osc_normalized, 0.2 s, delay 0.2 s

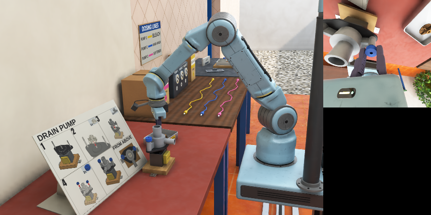R 520 81 153, 1 0 -100, 50 -86 0, 24. Base. Camera 51 1283 643, 33 -89 -30, -94 -33 -5

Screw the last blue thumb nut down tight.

[0.007, -0.009, 0.000, -0.007, 0.004, 0.004, -0.10, 0.000, 0.000, 0.000]
